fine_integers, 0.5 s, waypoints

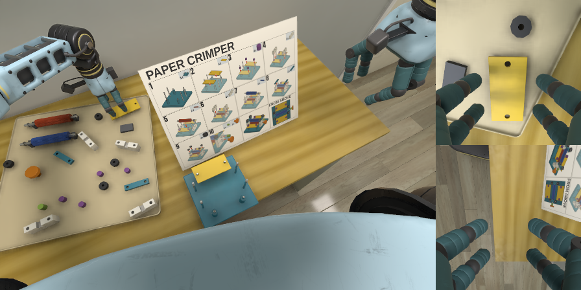R 323 -342 305, 0 0 -100, 97 24 0, 40, tips 19 -28 131, 19 28 131, -19 28 131, -19 -28 132. L 603 214 55, 0 0 -100, 95 31 0, 54, tips 19 36 131, 19 -35 131, -19 -35 131, -19 35 131. Base. Head -13 63. Camera 115 -15 599, 44 -10 -89, -22 -98 0
32291,-34235,30524,19342,24746,-48,3975,1857,-2817,13108,1857,2777,13108,-1857,2777,13136,-1857,-2838,13162,60250,21440,5512,-18409,-25423,-28,5410,1857,3552,13108,1857,-3478,13116,-1857,-3473,13108,-1857,3535,13112,0,0,0,-2206,11012

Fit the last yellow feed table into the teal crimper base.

32277,-34247,30523,19342,24747,-43,3957,1857,-2821,13104,1857,2786,13103,-1857,2786,13130,-1857,-2846,13156,60172,21470,1969,-18413,-25395,-21,5901,1857,3752,13108,1857,-3779,13116,-1857,-3773,13108,-1857,3735,13112,10,-7,1,-2202,11011
